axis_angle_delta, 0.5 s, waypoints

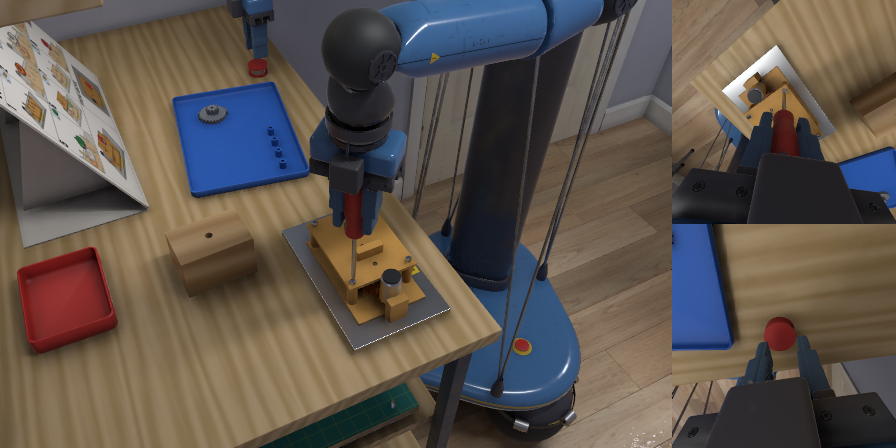R 20 -517 55, 0 0 -100, -69 -72 0, 30. L 528 -145 182, 0 0 -100, -2 -100 0, 27. Base. Camera 1045 14 723, -66 -23 -72, -34 94 0

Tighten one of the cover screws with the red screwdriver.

right position: 0.0 0.1 0.0; rotation: 0.77 -0.59 0.23 0.4
left position: 0.0 -0.1 -0.4; rotation: 0.00 0.00 1.00 64.7; gripper: 0.0
base: 0.0 0.0 0.0
